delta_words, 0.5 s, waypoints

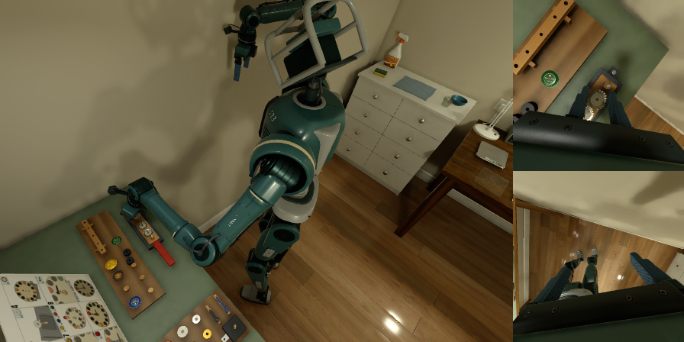R -1 536 1051, -7 100 5, 29 -2 96, 110. L -365 906 570, -34 93 13, 34 0 94, 34. Base. Camera 1810, 8 73 68, 99 -11 0

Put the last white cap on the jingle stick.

L down 13 close 2 B500500500
